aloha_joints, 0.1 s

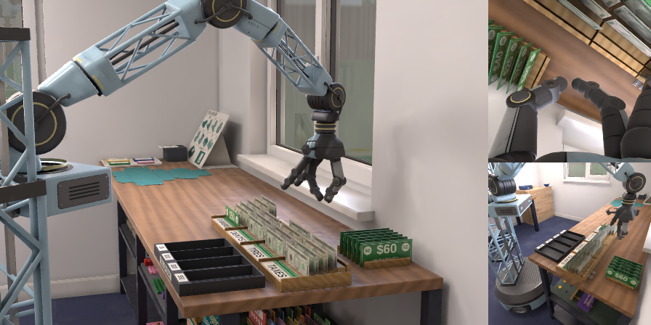R joints 34 53 20 77 -19 54 -92, 806 -300 159, 0 1 -100, 14 99 1, 6, tips 0 -16 176, 30 123 159, 0 14 178, -30 125 157. Torso joints 517. Base. Camera -819 -1223 539, 79 59 -15, 60 -80 0
[0.593, 0.921, 0.349, 1.346, -0.333, 0.934, -1.601, 0.04, 0.000, -0.016, 0.176, 0.030, 0.123, 0.159, 0.000, 0.014, 0.178, -0.030, 0.125, 0.157, 0.517, 0.000, 0.000, 0.000]

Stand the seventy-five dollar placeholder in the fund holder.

[0.623, 0.967, 0.298, 1.232, -0.282, 0.984, -1.492, 0.04, 0.000, -0.016, 0.175, 0.030, 0.125, 0.157, 0.000, 0.014, 0.178, -0.030, 0.125, 0.157, 0.517, 0.000, 0.000, 0.000]
